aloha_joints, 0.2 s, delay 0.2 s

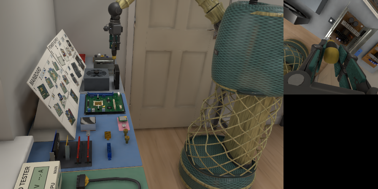R joints 136 18 21 94 -37 -53 4, 803 -208 198, 0 -2 -100, 41 -91 1, 29. Torso joints 580. Base. Camera 808 1332 638, -12 -88 -45, -99 10 7
[2.368, 0.315, 0.374, 1.637, -0.640, -0.922, 0.076, 0.25, 0.580, 0.000, 0.000, 0.000]

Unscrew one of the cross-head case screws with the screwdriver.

[2.289, 0.453, 0.556, 1.633, -0.849, -1.028, -0.711, 0.00, 0.578, 0.000, 0.000, 0.000]
